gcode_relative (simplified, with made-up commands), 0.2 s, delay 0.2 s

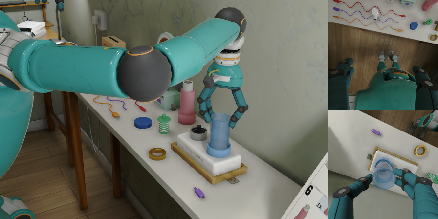R 476 -460 147, 0 1 -100, -29 96 1, 43, tips 0 -30 145, 12 30 147, -12 30 146. L 290 91 368, 1 0 -100, 0 -100 0, 126, tips 0 75 145, 12 -74 147, -12 -74 147. Camera -170 -1062 572, 56 72 -42, 79 -61 1

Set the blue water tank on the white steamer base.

T1 G91 G1 X0.0 Y0.0 Z0.0 A0.0 B0.0 C0.0 S49.3
T1 M100 (thumb) 0.0 -18.5 3.9
T1 M100 (index) 0.0 13.9 2.0
T1 M100 (middle) 0.0 13.9 1.9
